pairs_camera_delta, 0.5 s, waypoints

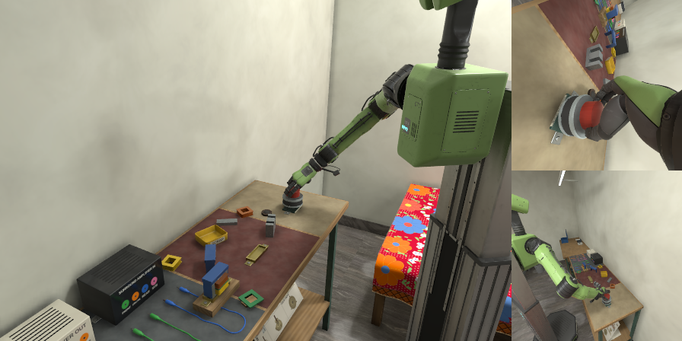R 164 88 1631, -39 59 71, -69 32 -64, 52, tips 15 13 124, 24 81 125, 7 81 125, -10 40 64. Camera 816, -1 -92 -40

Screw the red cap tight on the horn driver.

position x=-3 y=-1 z=+0 rotation rx=-5.6 ry=+32.1 rz=+10.4 grip=-15 thumb thumb_x=+1 thumb_y=+15 thumb_z=-2 index index_x=-1 index_y=-8 index_z=-1 middle middle_x=-1 middle_y=-9 middle_z=-1 ring ring_x=+0 ring_y=+0 ring_z=-4
